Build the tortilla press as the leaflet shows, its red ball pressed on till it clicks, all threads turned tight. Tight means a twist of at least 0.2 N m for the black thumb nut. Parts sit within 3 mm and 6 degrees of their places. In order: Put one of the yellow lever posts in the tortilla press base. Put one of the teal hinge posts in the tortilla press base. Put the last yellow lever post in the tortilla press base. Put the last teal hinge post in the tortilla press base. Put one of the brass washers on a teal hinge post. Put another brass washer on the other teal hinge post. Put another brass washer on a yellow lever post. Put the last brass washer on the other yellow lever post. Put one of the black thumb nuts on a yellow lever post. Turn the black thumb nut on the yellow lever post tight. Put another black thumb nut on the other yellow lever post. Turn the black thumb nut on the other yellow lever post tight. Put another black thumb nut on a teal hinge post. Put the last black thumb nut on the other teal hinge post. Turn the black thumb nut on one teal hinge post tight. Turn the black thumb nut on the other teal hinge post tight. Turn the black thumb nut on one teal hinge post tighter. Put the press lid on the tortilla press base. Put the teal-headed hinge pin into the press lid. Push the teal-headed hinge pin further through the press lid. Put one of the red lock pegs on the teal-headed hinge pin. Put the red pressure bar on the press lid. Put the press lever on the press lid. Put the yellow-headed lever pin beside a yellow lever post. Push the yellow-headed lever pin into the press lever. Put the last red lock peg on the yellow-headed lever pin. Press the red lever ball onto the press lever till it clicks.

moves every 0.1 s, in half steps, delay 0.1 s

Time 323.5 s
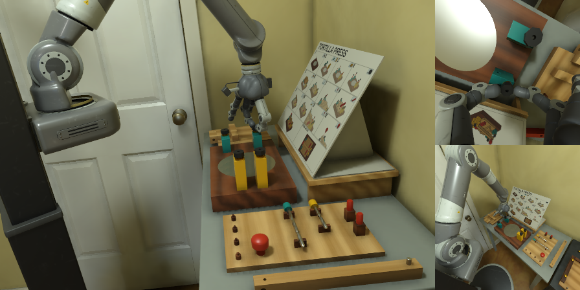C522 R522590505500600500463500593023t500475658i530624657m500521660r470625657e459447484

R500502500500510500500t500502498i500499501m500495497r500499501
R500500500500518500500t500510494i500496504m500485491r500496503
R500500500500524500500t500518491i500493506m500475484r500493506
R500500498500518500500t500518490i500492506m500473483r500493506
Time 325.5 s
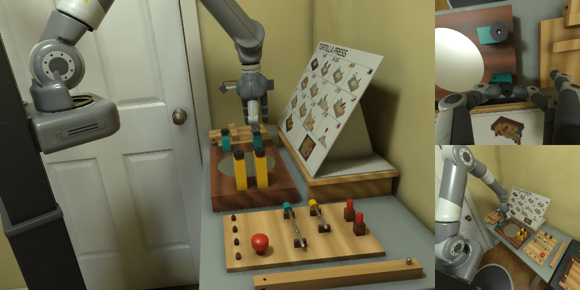C522 R522590505500600500514500599019t500477657i530594676m500520660r470595676e457448490

R500502500500526500500
R502502500500544500500
R500502500500532500500
hold
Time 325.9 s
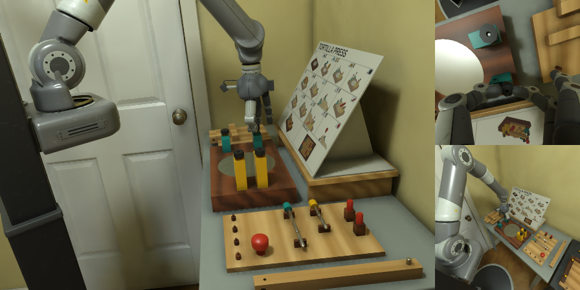C522 R522590505500600500533500595019t500477657i530594676m500520660r470595676e456448492

hold
R500500500t500514493m500476486
Rt500505498m500491496
R500498500t500499500m500501500
R500494500t500498500m500502500
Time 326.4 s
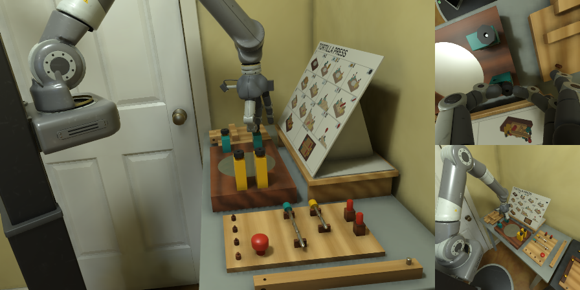C522 R522590505500600500533500594020t500477658i530594676m500520660r470595676e456448492

R500482500500498500500t500497500m500503500
R496468500500486500500t500496500m500503500
R484464499500464500500t500495500i500514493m500505500r500514493
R472472498500440500500t500497500i500517491r500520489
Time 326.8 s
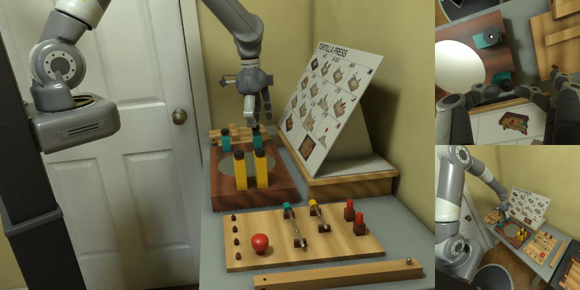C522 R521585505500600500525500597026t500474657i530595676m500524660r470595676e454446490

R470482498500430500500i500517490r500522486
R468492499500428500500i500516489r500515489
R468496499500426500500i500514490r500511491
R468496499500426502500i500511492r500507494
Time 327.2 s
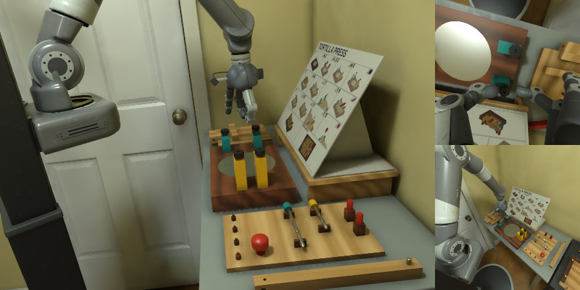C522 R513582505500600500465500594032t500471657i530619662m500527660r470620661e449440482

R468494499500428502500
R470496498500428500500i500502498
R470496498500428500500r500501499
R468496499500426500500i500502498
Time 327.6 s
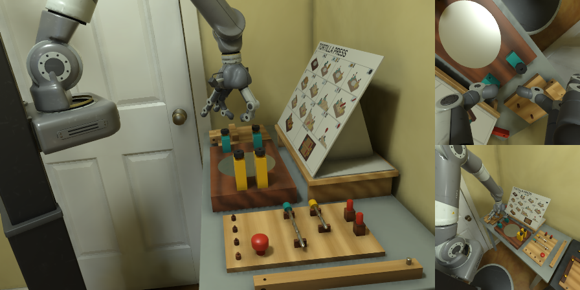C522 R506581504500600500420500560032t500471657i530622659m500527660r470624657e447437477

R468496499500426500500i500503497e485488485
R468496499500428500500r500501500
R468500501500430500500
R472508500500436502500
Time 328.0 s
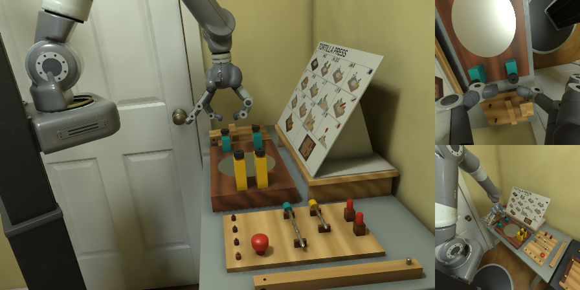C522 R499580504500600500400500508032t500471657i530622659m500527660r470625656e444435473

R484522499500462502500
R494534499500488500500
R500524500500498500500
hold
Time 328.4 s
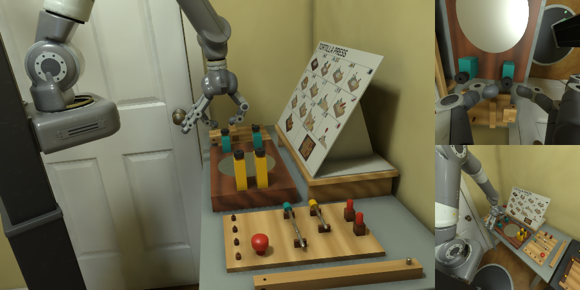C522 R496585504500600500400500490032t500471657i530622659m500527660r470625657e446436473

hold
hold
hold
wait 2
R500510500t500505501i500503498m500495500
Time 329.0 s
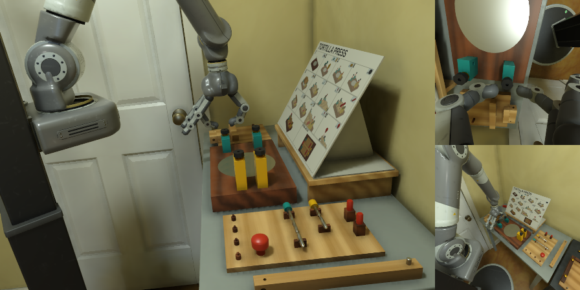C522 R497585504500600500400500490032t500471657i530622659m500527660r470625657e447436473

R500522500
R500524500m500495499
R500520500t500503500m500495500
R500510498500502500500t500503500m500495500
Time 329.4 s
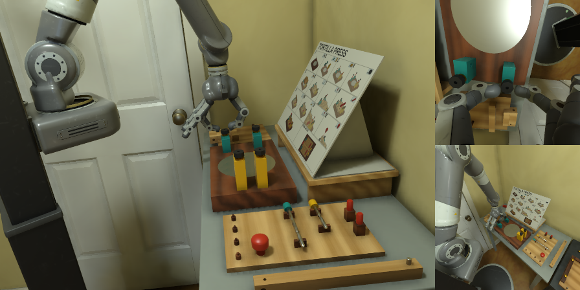C522 R497589504500600500400500490024t500475658i530624657m500522660r470625657e450438474

R500502498500508500500t500501498m500495498
R500502500500520500500t500508495i500494505m500484491r500496503
R500502500500532500500t500515490i500493506m500474483r500493506
R500502500500552500500t500518490i500493506m500471482r500493506
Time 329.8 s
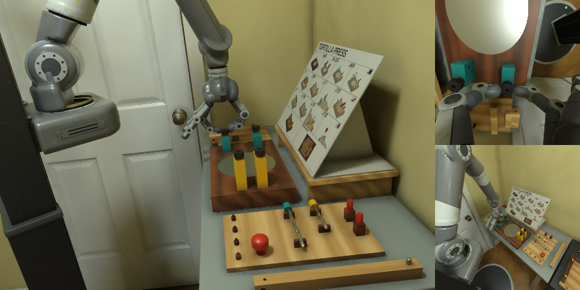C522 R497590504500600500400500501020t500476657i530622659m500520659r470623659e450439476

R502500500500572500500t500519490i500492506m500471482r500492506
R500500500500574500500i500492506r500492506
R500500500500568500500i500492506r500492506
R500500500500564500500i500492505r500492505
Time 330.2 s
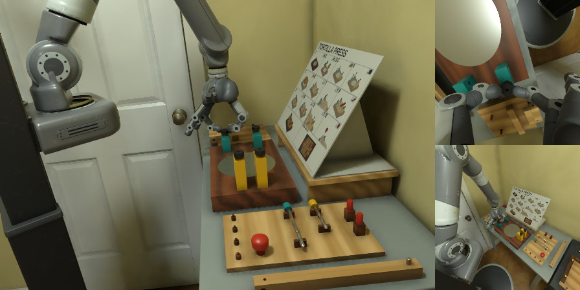C522 R497590504500600500410500544019t500477657i530614665m500520659r470614665e449438479

R500500500500564500500i500492505r500492505e488502527
R500502500500564500500i500492505r500492505
R500502500500564500500i500492505r500492505
R498502500500566502500
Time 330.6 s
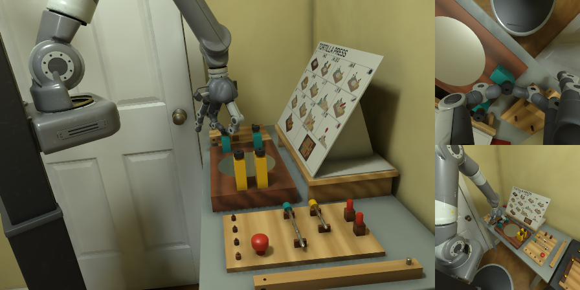C522 R497590504501600500446500584019t500477657i530604672m500520659r470604672e446438485

R498502500500566502500
R496502498500566500500
R494502499500566500500
R496502500500564500500
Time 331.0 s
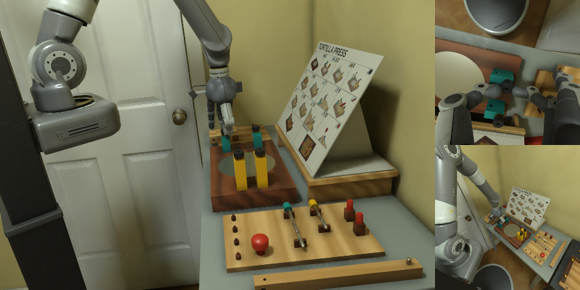C522 R497590504500600500494500600018t500478657i530599675m500519659r470599675e444439489

R496504500500560500500
R496504500500538500500
hold
hold
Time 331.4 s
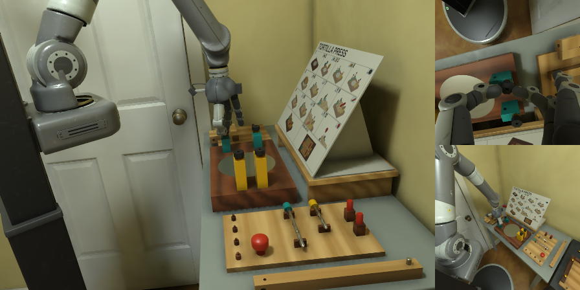C522 R498590504500600500527500596018t500478657i530599675m500519659r470599675e443439491

R496504502500518500500
R496504502500530500500
R494504502500522500500
hold
